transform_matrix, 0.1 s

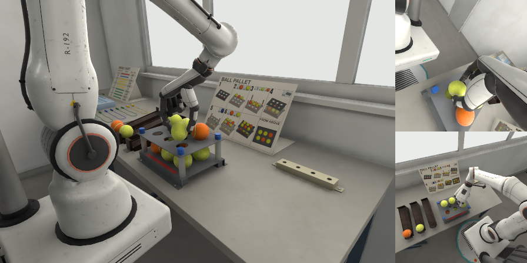R 395 71 179, 1 2 -100, -40 92 1, 30, tips 22 31 176, 22 102 177, 9 64 89, -14 61 80, -31 59 73. Base. Camera -85 -450 436, 69 63 -37, 66 -75 -4
matrix: -0.917 -0.400 0.014 0.395 -0.399 0.917 0.016 0.071 -0.019 0.009 -1.000 0.179; gripper: 0.030; thumb: 0.022 0.031 0.176; index: 0.022 0.102 0.177; middle: 0.009 0.064 0.089; ring: -0.014 0.061 0.080; little: -0.031 0.059 0.073
base: 0.000 0.000 0.000

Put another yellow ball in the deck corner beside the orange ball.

matrix: -0.917 -0.400 0.002 0.393 -0.400 0.917 0.003 0.065 -0.003 0.002 -1.000 0.162; gripper: 0.016; thumb: 0.022 0.039 0.175; index: 0.023 0.093 0.176; ring: -0.015 0.061 0.080; little: -0.030 0.059 0.073
